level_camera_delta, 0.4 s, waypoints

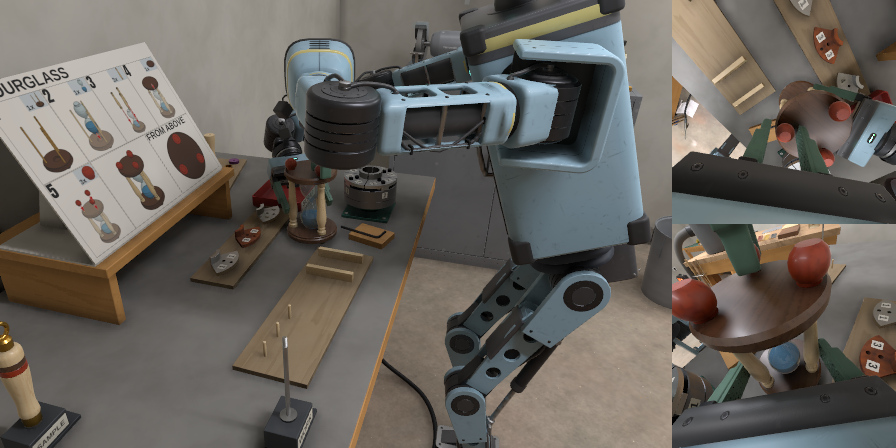R -59 488 1017, 35 48 -80, -92 0 -40, 88. L -27 386 965, 0 100 1, -42 -1 91, 35. Base. Camera 559, 0 47 88, 100 -1 0

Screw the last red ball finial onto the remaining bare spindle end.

R500500500500500500493 L500499500500398500500 B500500500
